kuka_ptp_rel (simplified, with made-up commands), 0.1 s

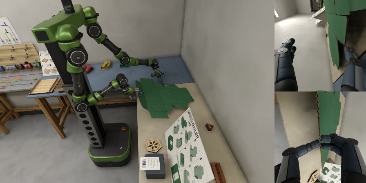R joints -27 -20 130 -2 -101 13, 422 -84 126, 74 16 -65, 63 14 76, 0, tips 0 -7 126, 12 8 129, -12 7 129. L joints 20 28 44 54 -78 -111, 641 182 87, 28 -96 3, 10 -1 -100, 126, tips 0 75 145, 12 -74 147, -12 -74 147. Torso joints 717. Base. Camera 499 -1074 992, -7 77 -63, 100 2 -10

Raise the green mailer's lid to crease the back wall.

R: GRIP(0.4)
L: PTP_REL {A1 -1.76, A2 0.50, A3 -0.86, A4 0.28, A5 1.45, A6 0.35}
